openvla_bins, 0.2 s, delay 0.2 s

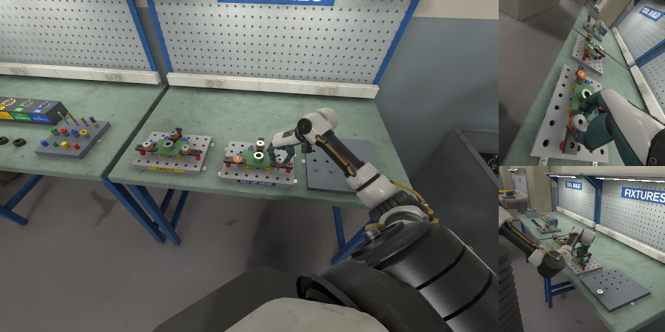R 113 -24 784, 1 65 76, -93 -28 25, 24, tips 13 26 124, 25 65 126, 6 65 126, -10 40 62, -21 39 56. Base. Head -30 50. Camera 1535, 0 -64 -77

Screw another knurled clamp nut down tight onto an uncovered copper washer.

128 128 128 128 176 185 25 129 128 128 128 128 128 128 128 128 128 128 127 128 128 127 128 128 128 128 128
